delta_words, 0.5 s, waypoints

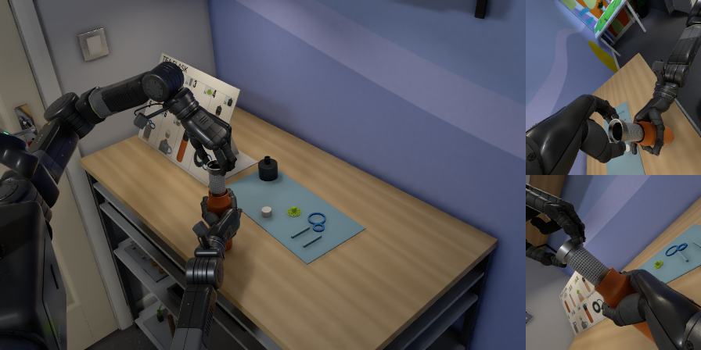R -179 783 1028, -48 -3 88, 88 -5 48, 25, tips 25 39 123, 20 100 125, 3 59 122, -15 66 123, -31 111 98. L -148 657 1000, 11 98 18, -80 -2 61, 39, tips 15 -17 124, 24 -71 125, 7 -71 126, -10 -43 56, -22 -42 51. Base. Camera 900, -4 57 82, 100 6 0

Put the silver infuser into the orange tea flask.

R right 0 tipaway 0 close 15t498530487i501497501m501491497r502491498l500500500 L down 12 close 15t501487498i499506499m500508498r500500500l500500500 B500500500
